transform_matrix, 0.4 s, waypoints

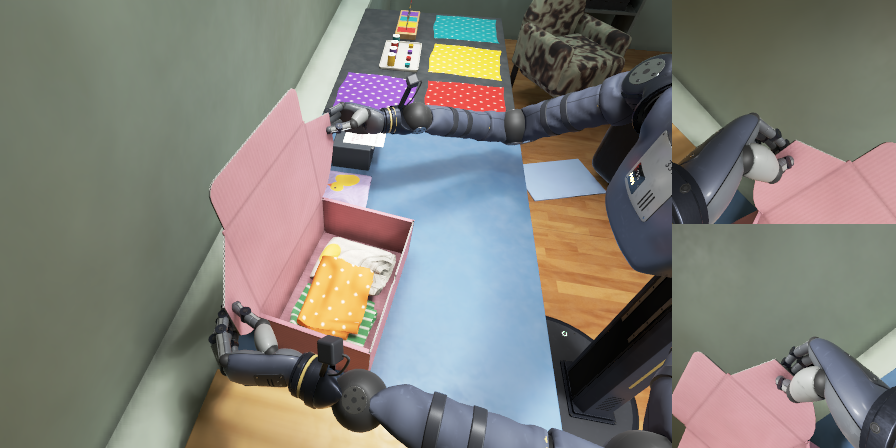R 718 -108 1054, 49 87 1, 87 -48 9, 0, tips 16 46 122, 20 61 122, 3 53 128, -12 54 121, -28 83 110. L 764 365 1053, 61 -79 -7, -79 -62 4, 0, tips 16 -39 123, 22 -52 125, 5 -51 125, -12 -51 122, -26 -56 109. Base. Camera 550 649 1588, 14 -66 -73, -98 -19 -1
right matrix: -0.084 0.870 0.486 0.718 0.037 -0.485 0.874 -0.108 0.996 0.091 0.009 1.054; gripper: 0.000; thumb: 0.016 0.046 0.122; index: 0.020 0.061 0.122; middle: 0.003 0.053 0.128; ring: -0.012 0.054 0.121; little: -0.028 0.083 0.110
left matrix: 0.073 -0.786 0.614 0.764 -0.028 -0.617 -0.786 0.365 0.997 0.040 -0.067 1.053; gripper: 0.000; thumb: 0.016 -0.039 0.123; index: 0.022 -0.052 0.125; middle: 0.005 -0.051 0.125; ring: -0.012 -0.051 0.122; little: -0.026 -0.056 0.109
base: 0.000 0.000 0.000

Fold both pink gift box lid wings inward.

right matrix: -0.058 0.839 0.541 0.709 0.028 -0.541 0.841 -0.099 0.998 0.064 0.008 1.054; thumb: 0.012 0.066 0.112; index: 0.020 0.060 0.122; middle: 0.006 0.025 0.108; ring: -0.012 0.052 0.121
left matrix: 0.069 -0.757 0.650 0.750 -0.023 -0.652 -0.758 0.359 0.997 0.037 -0.062 1.052; thumb: 0.019 -0.073 0.105; index: 0.019 -0.034 0.115; middle: 0.005 -0.044 0.121; ring: -0.011 -0.045 0.119; little: -0.026 -0.054 0.109
